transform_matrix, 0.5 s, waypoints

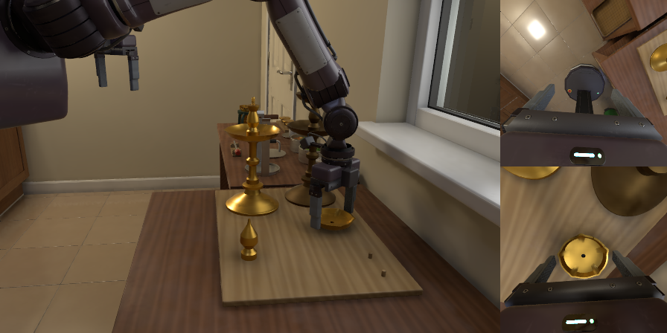R 449 -530 36, 0 0 -100, 97 -24 0, 110. L 373 43 285, 0 0 -100, 0 -100 0, 110. Base. Camera -331 -824 409, 80 52 -31, 55 -84 1
right matrix: 0.236 0.972 0.000 0.449 0.972 -0.236 -0.003 -0.530 -0.003 0.001 -1.000 0.036; gripper: 0.110
left matrix: 1.000 0.000 -0.002 0.373 0.000 -1.000 0.002 0.043 -0.002 -0.002 -1.000 0.285; gripper: 0.110
base: 0.000 0.000 0.000

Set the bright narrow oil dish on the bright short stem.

right matrix: 0.236 0.972 0.001 0.449 0.972 -0.236 -0.003 -0.530 -0.003 0.002 -1.000 0.031
left matrix: 1.000 0.000 -0.001 0.373 0.000 -1.000 0.001 0.042 -0.001 -0.001 -1.000 0.284
base: -0.001 0.000 -0.001
